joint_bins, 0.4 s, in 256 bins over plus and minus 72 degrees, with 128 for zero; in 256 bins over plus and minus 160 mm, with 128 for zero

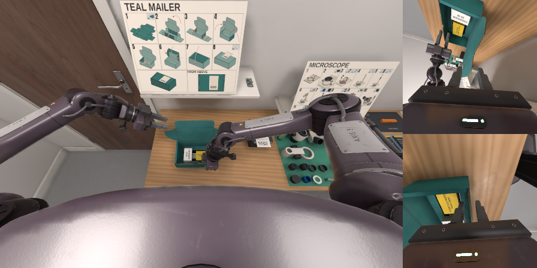R joints 74 26 -118 105 -47 -19 71, 338 -27 63, 0 21 -98, -100 -1 0, 26. L joints 48 71 -61 107 -49 24 51, 461 163 262, 11 -78 -62, 97 23 -12, 36. Torso joints 841. Base. Head 0 60. Camera 122 2 755, 50 0 -87, 0 -100 0

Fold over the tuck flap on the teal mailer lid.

128 128 128 128 128 128 128 61 133 112 123 114 122 134 106 61 128 128 128 128 128 128
